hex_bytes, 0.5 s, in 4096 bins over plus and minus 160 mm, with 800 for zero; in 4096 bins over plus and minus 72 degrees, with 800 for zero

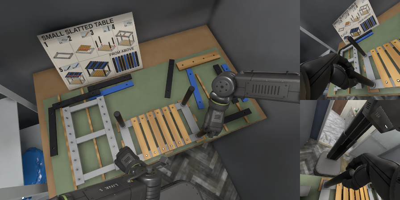R 243 646 155, 0 100 0, -13 0 -99, 22, tips 13 20 104, 20 55 105, 5 54 105, -8 33 56, -18 33 50. L -57 646 46, 0 100 0, 70 0 -71, 21, tips 12 -21 104, 20 -54 105, 5 -55 106, -9 -33 55, -18 -33 50. Base. Camera 847, 2 92 38, 100 -2 0

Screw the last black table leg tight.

7E97FE807801807CF3F0B80B8957E77F87BD7EC7FA7BB7EA80080D7E67FD8007F2810815806803809D08F8581570F7A57F88527DE7F385C7C88018007D980B8007E5800800800
